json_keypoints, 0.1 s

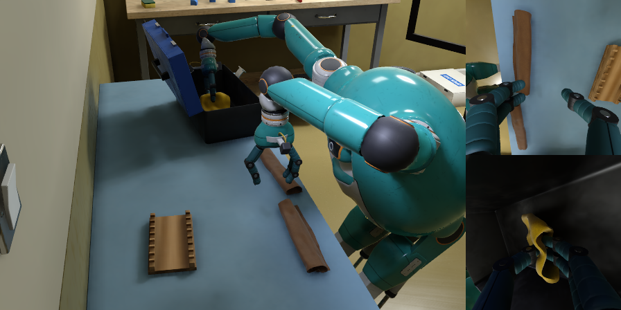R 413 -546 64, 1 54 -84, -1 -84 -54, 0, tips 0 -9 147, 12 5 148, -12 5 147. L 397 170 170, 0 0 -100, 100 -1 0, 57, tips 0 38 146, 12 -37 147, -12 -36 147. Base. Camera 688 1076 788, -18 -84 -51, -98 21 0
{"right": {"points": [411.7, -610.3, 165.6, 413.2, -537.3, 69.8, 412.9, -554.2, 59.0], "thumb": [0.0, -9.3, 146.8], "index": [11.5, 5.1, 148.0], "middle": [-11.5, 5.2, 147.2]}, "left": {"points": [397.3, 170.1, 289.8, 435.4, 169.3, 169.7, 358.5, 170.2, 169.9], "thumb": [0.0, 37.5, 145.6], "index": [11.5, -36.5, 146.8], "middle": [-11.5, -36.4, 146.5]}, "base": [0.0, 0.0, 0.000]}

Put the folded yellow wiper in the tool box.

{"right": {"points": [409.8, -593.6, 183.3, 411.3, -526.5, 83.3, 411.1, -544.2, 73.5], "thumb": [0.0, 15.7, 132.5], "index": [11.5, -15.6, 137.3], "middle": [-11.5, -12.7, 137.2]}, "left": {"points": [397.4, 170.1, 289.8, 435.8, 169.3, 169.7, 358.3, 170.2, 169.9], "thumb": [0.0, 37.7, 145.6], "index": [11.5, -36.7, 146.7], "middle": [-11.5, -36.4, 146.4]}}
